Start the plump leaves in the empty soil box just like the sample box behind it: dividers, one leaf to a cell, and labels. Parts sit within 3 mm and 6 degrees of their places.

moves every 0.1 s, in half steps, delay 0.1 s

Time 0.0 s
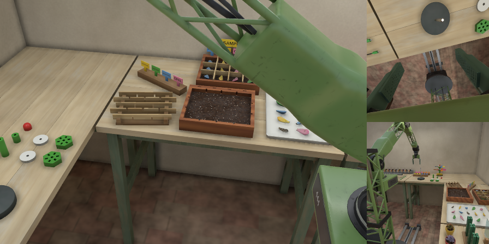C537 R374642405500600500517500598104e463509384

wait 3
R500498500e504504498
Re506506498
Re506508498
Re508510498
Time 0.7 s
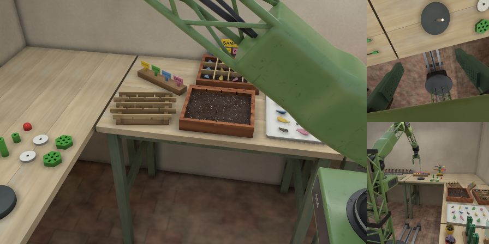C537 R374642405500600500517500598104e464510383

Re508514498
Re510514497
R500498500e510516497
Re512518497
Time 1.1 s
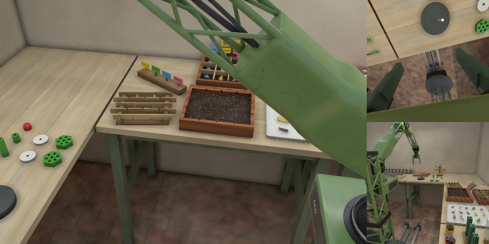C537 R374642405500600500517500598104e466512383

Re514520497
Re514520497
Re514522497
Re514524497
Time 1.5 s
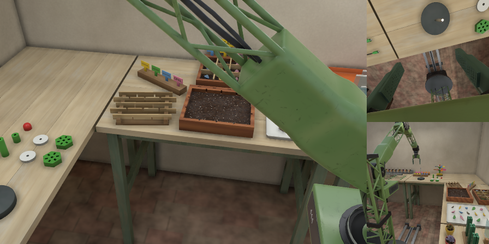C537 R374642405500600500517500598104e468516382

Re514526497
Re514526497
Re514526497
Re514526497
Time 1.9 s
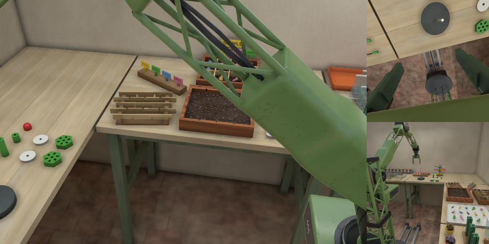C537 R374642405500600500517500598104e472522382

Re514526497
Re512526497
Re512526497
Re512528497
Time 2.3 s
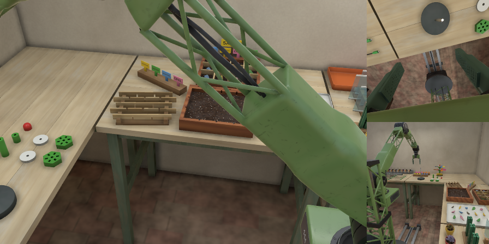C537 R374642405500600500517500598104e474527381

Re512530497
Re512530497
Re512530497
Re512530497
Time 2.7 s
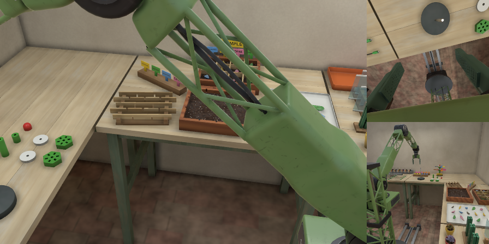C537 R374642405500600500517500598104e477534380

Re510530499
R500502500e508524498
Re506520498
Re504516498
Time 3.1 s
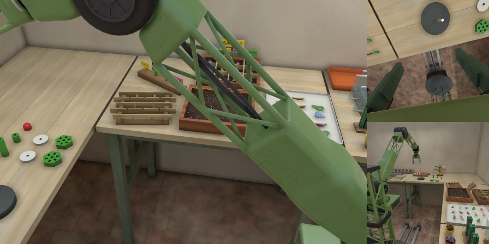C537 R374642405500600500517500598104e479540380

Re504514498
hold
Re502508500
R500502500
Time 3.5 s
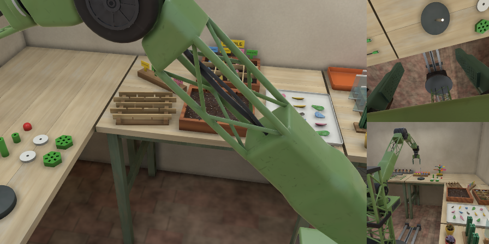C537 R374642405500600500517500598104e480542380

hold
R500500500
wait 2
B500500499
B498500492
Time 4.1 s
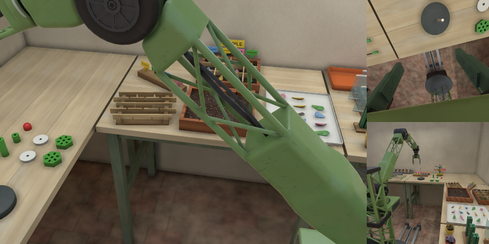C537 R374642405500600500517500598104e480543379

B495500480
B492500466
B489500454
B486499444
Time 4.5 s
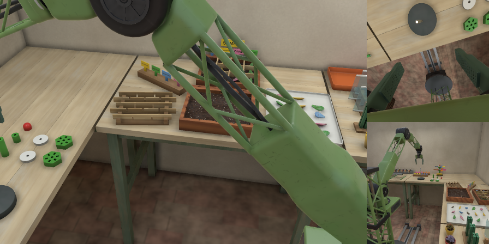C537 R381642422500600500524500597104e484543386

B483498436
B482498429
B481497425
B481495423
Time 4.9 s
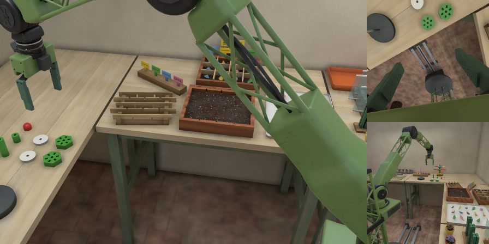C537 R407642465500600500543500590104e500543409

B482494423
B483493425
B484493430
B486493438
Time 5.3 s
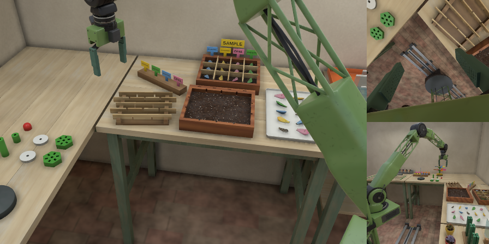C537 R447642510500600500562500578104e526543434

B489493447
B491494457
B494496468
B496497481
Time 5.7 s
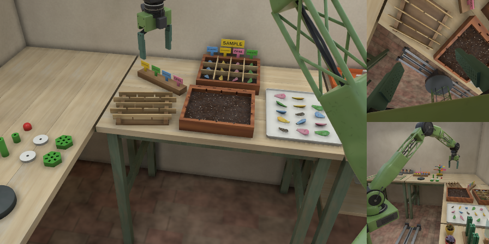C537 R480642535500600500573500568104e548543449

hold
hold
hold
hold
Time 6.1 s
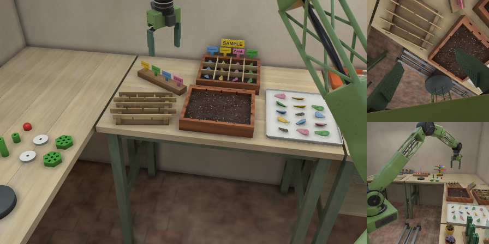C537 R484642538500600500575500567104e552543452

hold
hold
R492514498500492500460
R482530495500482500460
R468552490500470500460
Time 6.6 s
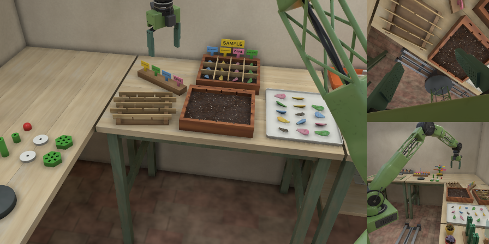C537 R484643538500600500573500568101e552543452

R459566488500460500460
R451578485500454500460
R449582483500450500463
R451582483500450500500
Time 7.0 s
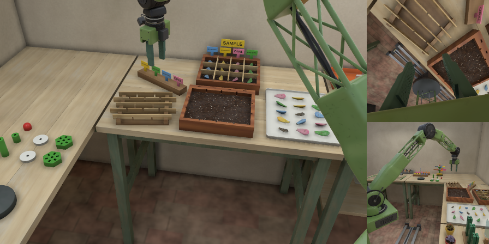C537 R475656535500600500552500586047e545550454

R451580485500450500500
R451580483500452500500
R455572483500456502500
R464556490500466502500
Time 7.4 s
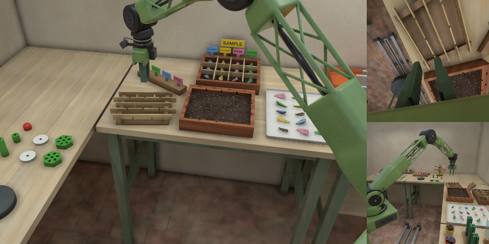C537 R465674532501600500517500599025e535559456

R476538493500476500500
R488518495
R496504500
hold
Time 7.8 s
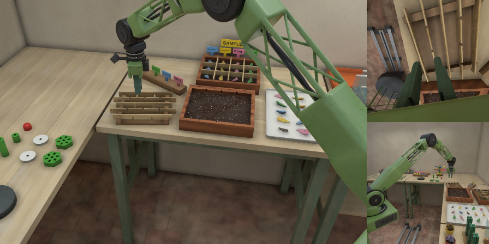C537 R459683530501600500498500600025e530565457

hold
R506520504
R512542509
R513560513500502500500
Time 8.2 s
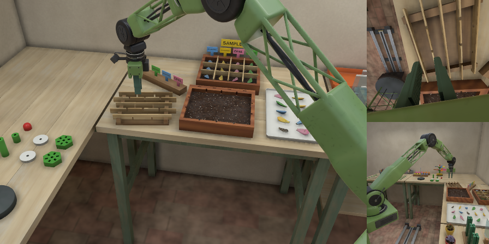C537 R460684530500600500499500600025e530566457

R513568511
R508576506
R502576502
R500558500
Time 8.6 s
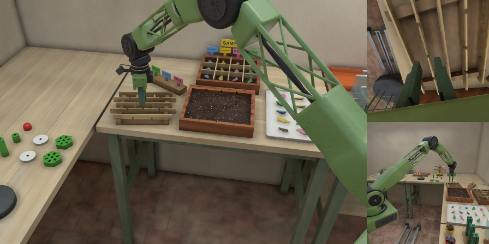C537 R462701532500600500499500600025e527574463

R500536500
R500520500
R500514500
hold
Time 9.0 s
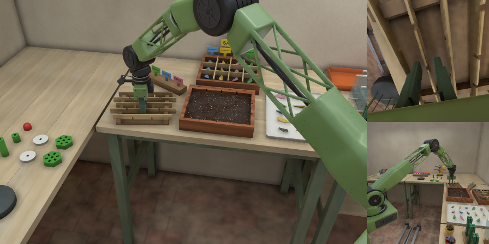C537 R462708533500600500499500600025e526577464

hold
R500500500500500500476
hold
hold
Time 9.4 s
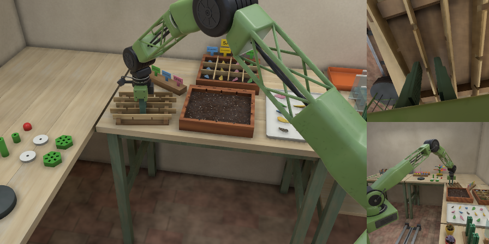C537 R462708533500600500499500600021e526577464

hold
hold
hold
hold
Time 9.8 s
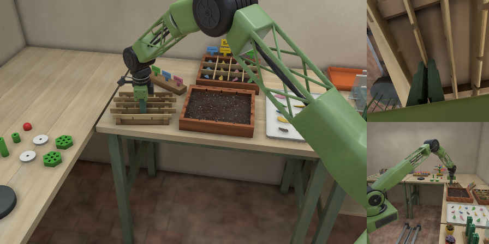C537 R462708533500600500499500600005e526577464

hold
R500478500
R502454498
R520426497502502502500
R542420496500504500500
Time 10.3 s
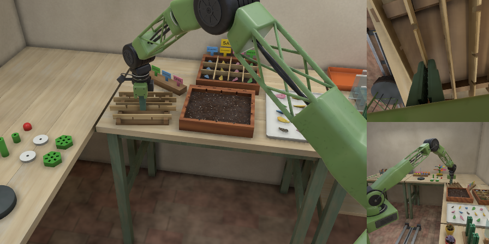C537 R462704532500600500499500600005e527575463

R578438494500506500500
R607474492498506500500
R623494493498508500500
R625498491500508498500
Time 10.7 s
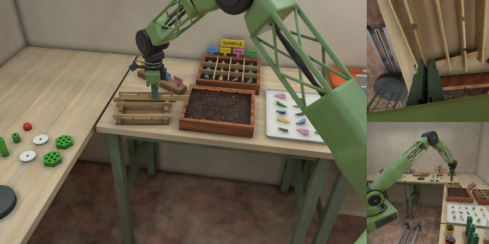C537 R478692531499600500503500600005e539560460

R625500491500508498500
R625500491500508500500
R625500491500508500500
R623500491498508498500
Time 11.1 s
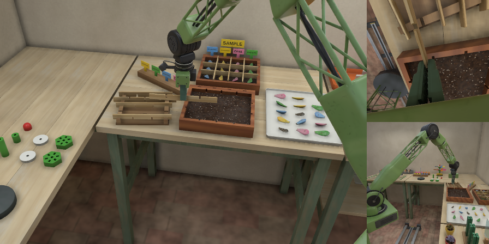C537 R504692530499600501509500600005e554549460

R619502493498508498500
R611506492500508498500
R577516492
R540530496
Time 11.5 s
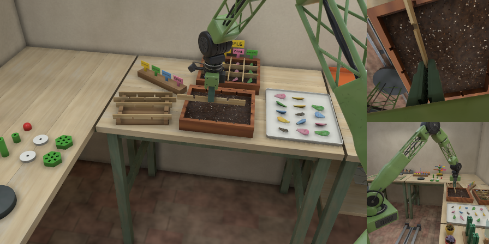C537 R530692528499600500515500599005e568542461

R514528501
hold
hold
hold
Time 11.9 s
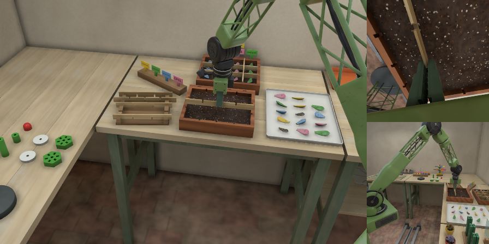C537 R535697527500600500516500599005e570543463

hold
hold
R496512498500502500500
R494524496
R496530496
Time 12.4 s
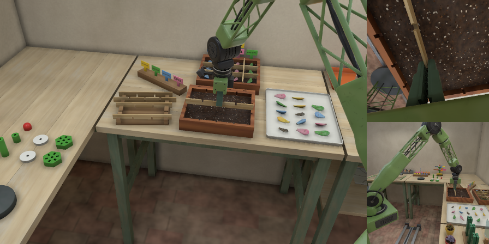C537 R535697527500600501516499599005e569544464

R500526498
R500524500
R500520500
R500516500
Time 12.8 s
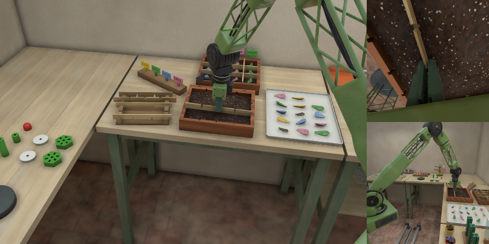C537 R535703527500600501517499599005e568547466

R500510500
R500504500
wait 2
R500504500500500502518
hold
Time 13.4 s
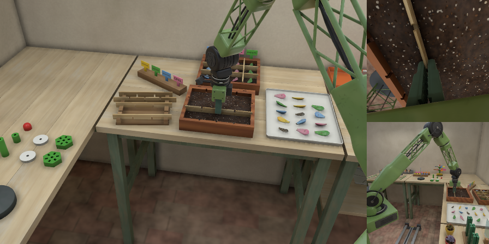C537 R535705527501600500517499599005e567548467

hold
hold
hold
hold
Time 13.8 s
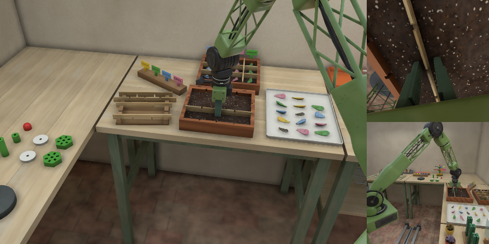C537 R535705527500600500517500599024e567548467

hold
hold
R500480500
R494458502
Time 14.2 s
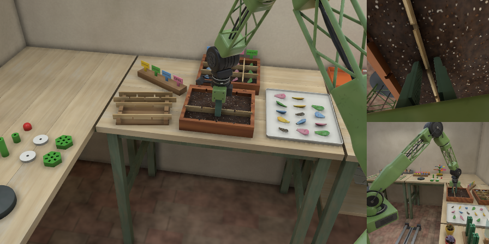C537 R535705527500600500517500599024e567548467

R471438508
R443438519498498500500
R414460531498494500500
R398486538500492500500
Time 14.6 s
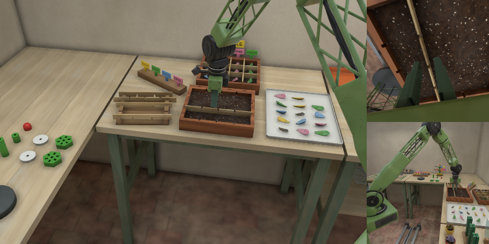C537 R528694529500600500516500599024e567544462

R388502542500492500500
R386502542500492500500
R386502542502492500500
R386502542502492500500
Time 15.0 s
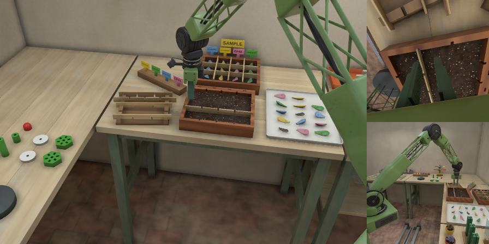C537 R505692537500600499510501599024e554553465

R386500540500492502500
R388502540500494502500
R392502540502494500500
R398502538502492500500
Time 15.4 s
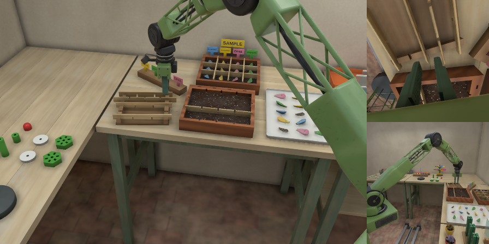C537 R481692546500600499505501600024e541568469

R418502530
R445502521500496502500
R473498509
R492500504
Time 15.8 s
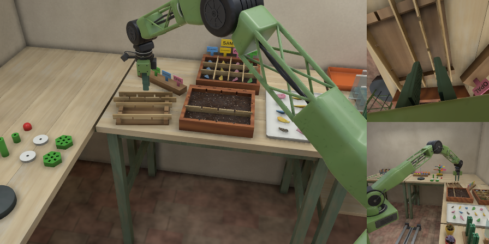C537 R463692552501600500500500600024e531582472

hold
hold
R498526500
R496550500
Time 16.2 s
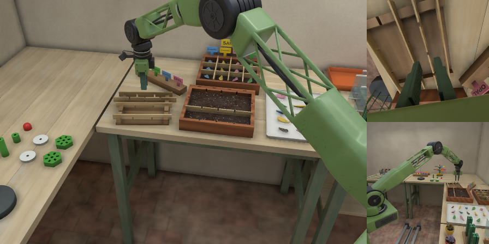C537 R462692552500600500500500600024e530582472

R496562500
R500556500
R502544500
R502534500
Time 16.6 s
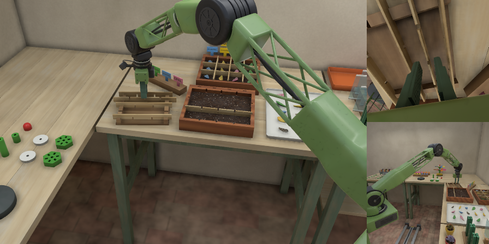C537 R462703552500600500500500600024e528588474

R500520498
R500514500
hold
hold
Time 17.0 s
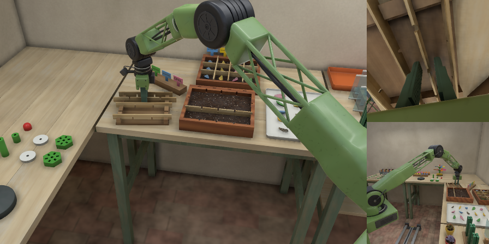C537 R462709552500600500500500600024e527591475

R500500500500500500476
hold
hold
hold
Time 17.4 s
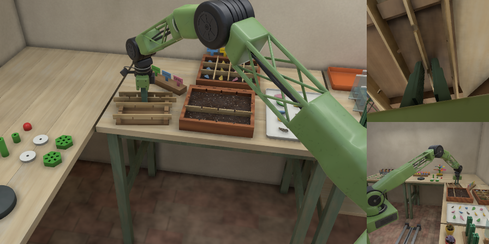C537 R462709552500600500500500600010e527591475

hold
hold
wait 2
R500476500
R502452500
